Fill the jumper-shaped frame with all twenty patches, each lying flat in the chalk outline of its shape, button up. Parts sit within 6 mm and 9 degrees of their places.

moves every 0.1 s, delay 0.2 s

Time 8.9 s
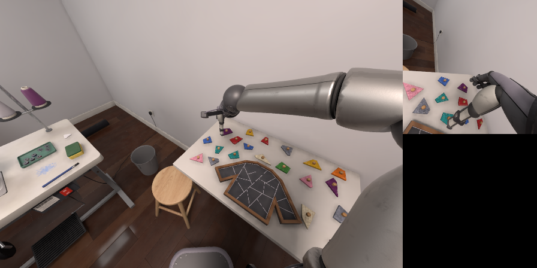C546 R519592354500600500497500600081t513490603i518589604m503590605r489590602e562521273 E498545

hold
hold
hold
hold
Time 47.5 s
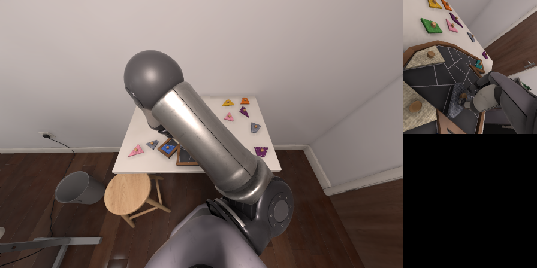C556 R484641334500600500600500495004t512526605i513548606m505537556r492535550e482535299 E460555

R500504499
R500504499
R500504499
R500505499
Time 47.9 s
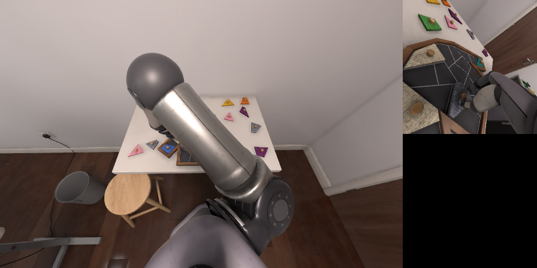C556 R484643334500600500600500493004t512526605i513548606m505537556r492535550e482537300 E460555

R500504499
Rt502506498i501494498
hold
Rm500500501
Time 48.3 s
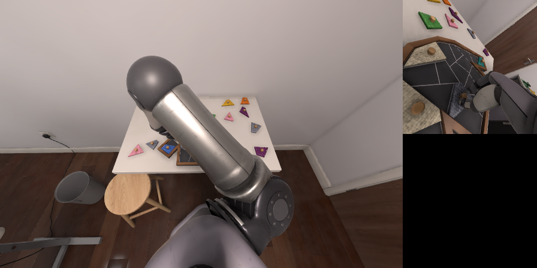C556 R485645334500600500600500493004t512526605i513548606m505537556r492535550e481538301 E460555

Rr500500501
hold
Rt500504499i500497499
R500499499t500500501i500499500m500500499r500500499
R500496499t500498500i500502500r500500499
R500493499t500497500i500503500
R499488499t501496499i500504499
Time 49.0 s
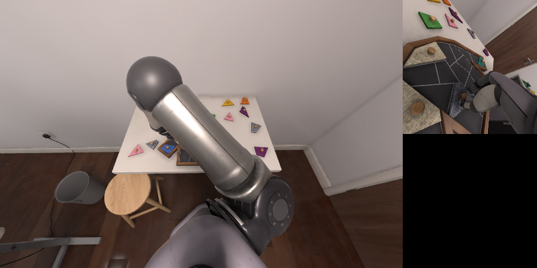C556 R485644334500600500600500493007t513524605i513549606m505537556r492535550e481537300 E460555

R497483499500499500500t500493500i499510500m500500502r500500501
R490480500500494500500t500494500i499511500r500499503
R479480502500486500500t500497500r500499504e500490489
R465483503500478500500i500503500m500500502r500499504e495495486
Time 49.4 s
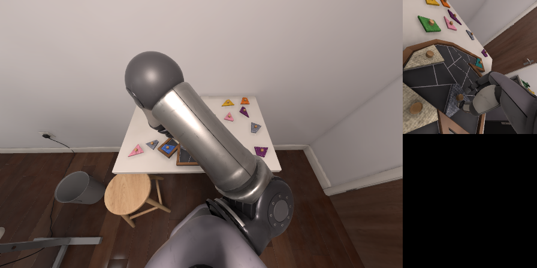C556 R483640334500600500600500494017t513518605i513558606m505537558r492534551e482534298 E460555

R453487504500470500500e489500484
R444491504500465500500m500500502e488504487
R439494504500461500500m500500502r500500501e490507494
R438498504501460500500e493510502
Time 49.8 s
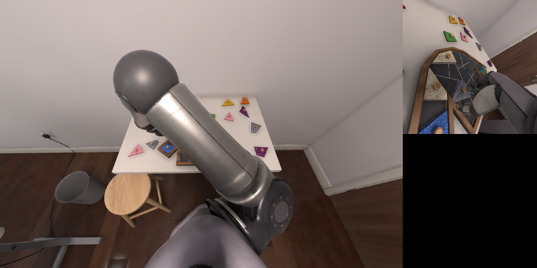C556 R470635335500600500597500525019t513517605i513561606m505537560r492533555e479533294 E460555

R439502505501461500500t500501500m500500502e495514508
R444506504501465501500e494517510
R452510504500470501500e493518508
R463513503500476501500e494518509
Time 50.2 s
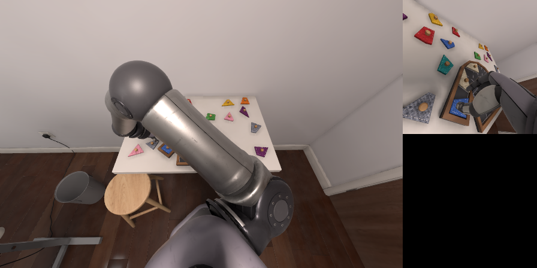C556 R447636337500600500573500568018t513518605i513561606m505537562r492534555e477538295 E460555

R474514501500483500500e495517509
R485512500500490500500
R493508500
R498503500500498501500
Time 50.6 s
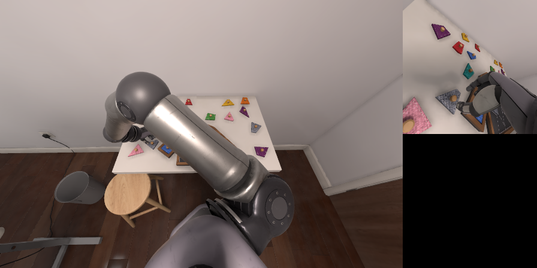C556 R439640338501600500559500581018t513518605i513561606m505537562r492534555e475543298 E460555

hold
hold
hold
R500499499
